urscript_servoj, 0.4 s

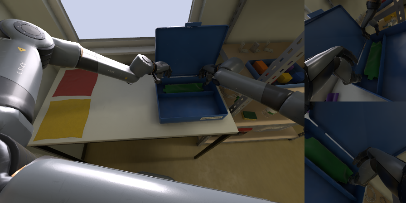R joints 57 51 -75 78 57 -33 32, 711 -198 902, 4 1 -100, 93 36 4, 41, tips 17 17 123, 26 74 125, 6 75 125, -15 75 121. L joints 83 49 -115 90 1 -14 106, 645 35 941, 17 -13 -98, -79 57 -21, 38, tips 17 -19 123, 26 -74 125, 6 -74 125, -15 -74 121. Torso joints 735. Base. Head 10 56. Camera 120 12 1478, 55 10 -83, 17 -99 0
servoj([0.9907, 0.8900, -1.3081, 1.3589, 0.9863, -0.5676, 0.5556]) # right
rq_move(146) # right
set_thumb([0.017, 0.017, 0.123]) # right
set_index([0.026, 0.074, 0.125]) # right
set_middle([0.006, 0.075, 0.125]) # right
set_ring([-0.015, 0.075, 0.121]) # right
servoj([1.4556, 0.8629, -2.0078, 1.5752, 0.0228, -0.2408, 1.8479]) # left
rq_move(154) # left
set_thumb([0.017, -0.019, 0.123]) # left
set_index([0.026, -0.074, 0.125]) # left
set_middle([0.006, -0.074, 0.125]) # left
set_ring([-0.015, -0.074, 0.121]) # left
set_torso([0.735])
set_base([0.000, 0.000, 0.0000])
set_head([0.1730, 0.9781])

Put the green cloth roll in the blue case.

servoj([0.9959, 0.8652, -1.3330, 1.3151, 1.0054, -0.5362, 0.5335]) # right
rq_move(154) # right
set_thumb([0.017, 0.019, 0.123]) # right
set_middle([0.006, 0.074, 0.124]) # right
servoj([1.5719, 0.7361, -2.1228, 1.6291, 0.2825, -0.5406, 1.9706]) # left
set_base([0.000, 0.000, 0.0001])
